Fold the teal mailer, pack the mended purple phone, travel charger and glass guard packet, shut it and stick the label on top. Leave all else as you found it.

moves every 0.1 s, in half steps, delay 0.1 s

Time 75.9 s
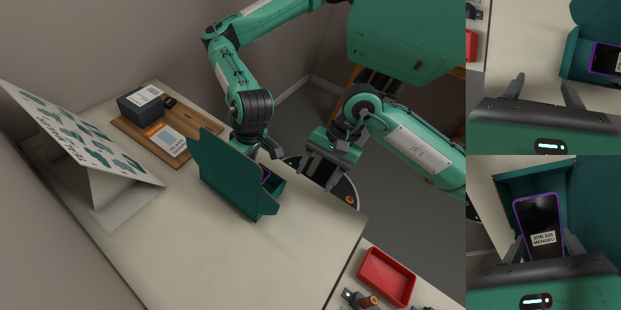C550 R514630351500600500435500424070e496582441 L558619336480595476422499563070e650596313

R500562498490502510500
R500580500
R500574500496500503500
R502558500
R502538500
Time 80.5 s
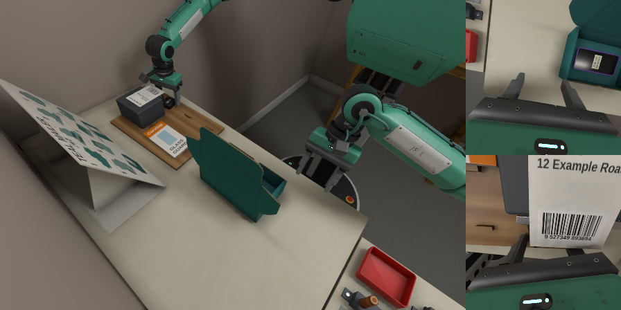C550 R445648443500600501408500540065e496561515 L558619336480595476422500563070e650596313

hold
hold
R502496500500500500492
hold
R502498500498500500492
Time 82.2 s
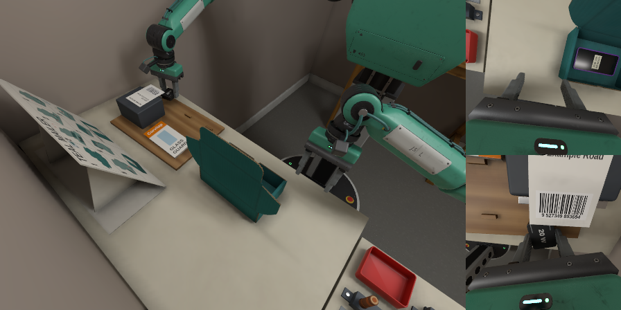C550 R447638448500600500409500540043e497555520 L558619336480595476422500563070e650596313

R547408438500508500500
R568456401500512500500
R582488379502514500500e472558432
R583494377500516500500e471562418
R586496379500516500500
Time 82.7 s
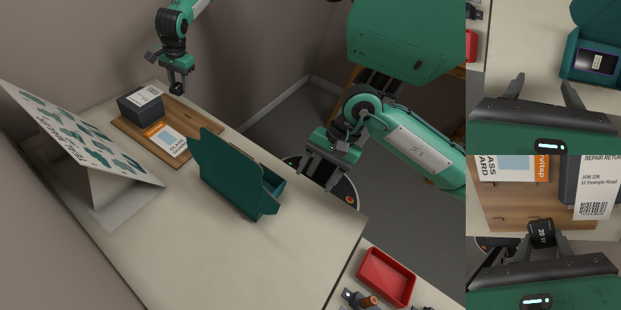C550 R461622426500600501413499549043e495557515 L558619336480595476422500563070e650596313

R586498381500516500500
R586498379498514500500
R586500379498514500500
R584502381500514500500
R586506381500512500500
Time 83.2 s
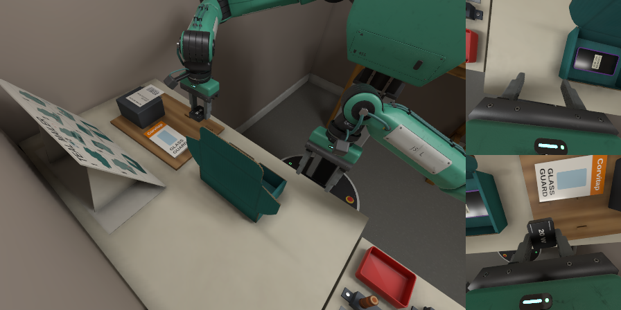C550 R483623395500600500420500560043e490573490 L558619336480595476422500563070e650596313

R590510382498508500500
R591516386498506500500e517538380
R592520390
R591522394
R578522411
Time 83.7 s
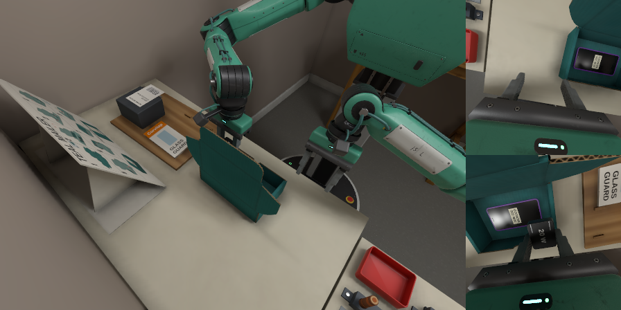C550 R505627365500600500424500565043e493585458 L558619336480595476422500563070e650596313

R558514433
R534506465
hold
hold
hold
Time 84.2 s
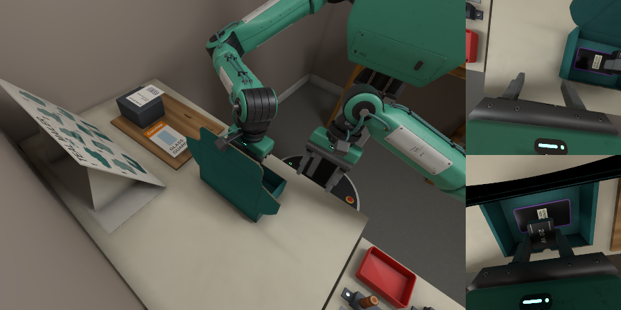C550 R516630352500600500424500565043e499589442 L558619336480595476422499563070e650596313

hold
R502498500
hold
R500498500
hold
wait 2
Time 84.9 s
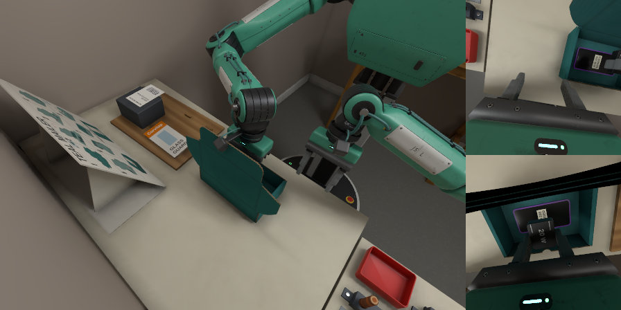C550 R515630352500600500424500565043e499589442 L558619336480595476422499563070e650596313

R504526501
R505554503
R505570503
R500562502
R502550502
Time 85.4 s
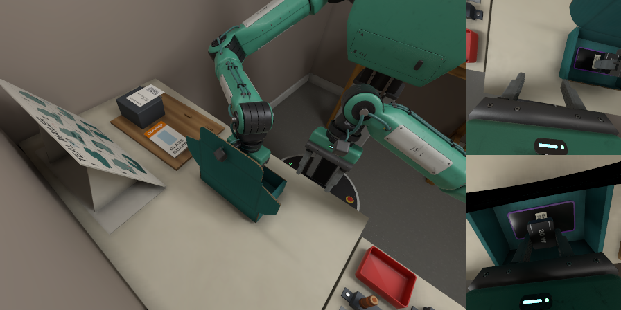C550 R515641353500600500424500565043e501592444 L558619336480595476422499563070e650596313

R502536500
R504520499500500500500
R502510502500500500519
hold
hold
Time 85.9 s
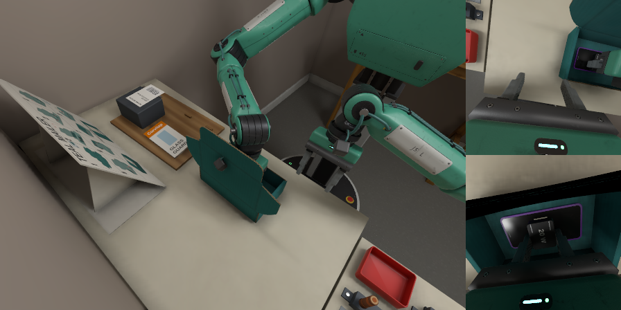C550 R515649353500600500424500565062e503596445 L558619336480595476422499563070e650596313

hold
hold
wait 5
R502446502e486476493
R497396507500500500511
R471378528
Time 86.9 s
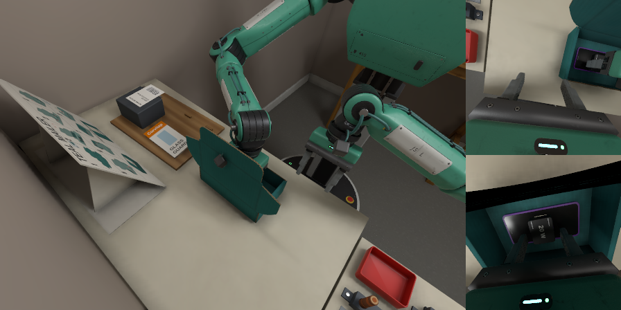C550 R515639353500600500424500565063e500592444 L558619336480595476422499563070e650596313

R444400556502500500526
R410430581500496500500
R392460593500488500508
R382482591502460498500
R387490576501432496500
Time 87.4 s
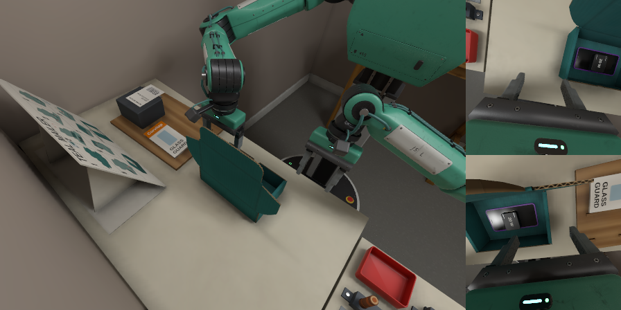C550 R492623372501600500416501555097e491581464 L558619336480595476422499563070e650596313

R397498557501412496500
R413502542502404498500
R419504535502402498500
R421504532501402496500e491474508
R421506534501402496500e491472504
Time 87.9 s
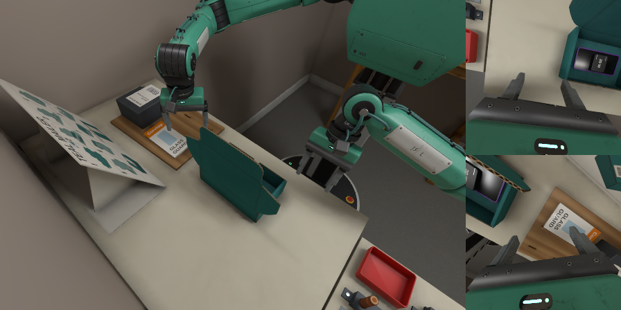C550 R470623383504600502401504484097e488574472 L558619336480595476422499563070e650596313

R423504534500404498500
R436504527500420498500
R453502522500438498500
R478500511500466500500
R495498505500488502500
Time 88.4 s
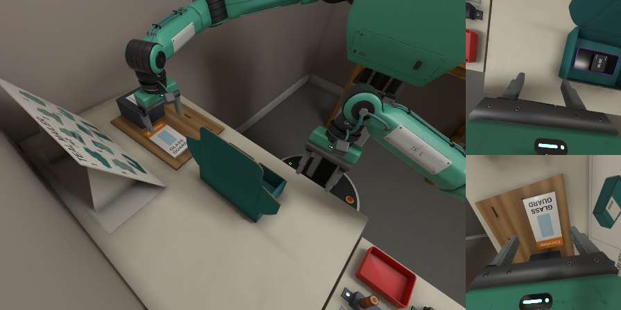C550 R453625391505600505435507424097e486569473 L558619336480595476422500563070e650596313

hold
hold
R502496500500500500500
hold
R502514500
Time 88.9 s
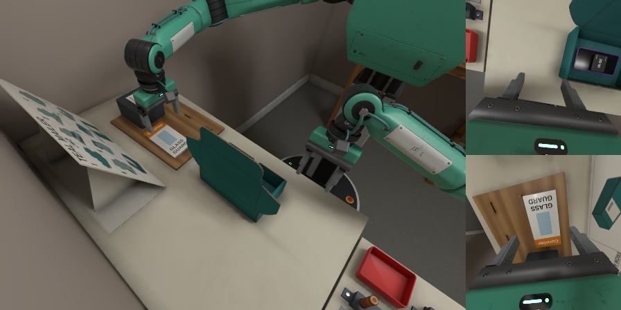C550 R452625391504600506437507423097e486569474 L558619336480595476422500563070e650596313

R504546501
R504570501
R505578503
R505570503
R507558503
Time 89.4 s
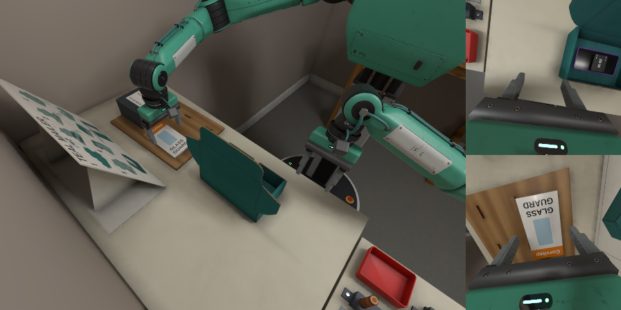C550 R453640391505600506437507423097e488573473 L558619336480595476422500563070e650596313

R505538503
R505524503
R502510502
hold
R502498500500502500500
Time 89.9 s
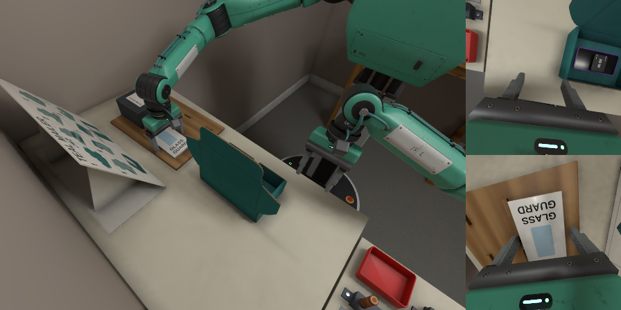C550 R453648392504600506437507423097e489577472 L558619336480595476422500563070e650596313

R504496499500502500497
hold
R502498502500500500497
R502498502
R504498499500500500497
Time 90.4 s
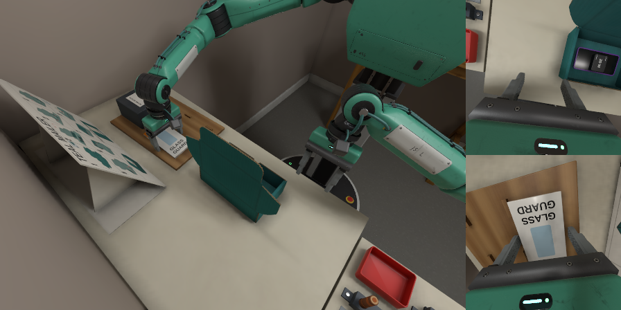C550 R453648392505600506436507424091e489577472 L558619336480595476422500563070e650596313

R504496499
R502496500500500500497
hold
R502498502500500500497
hold
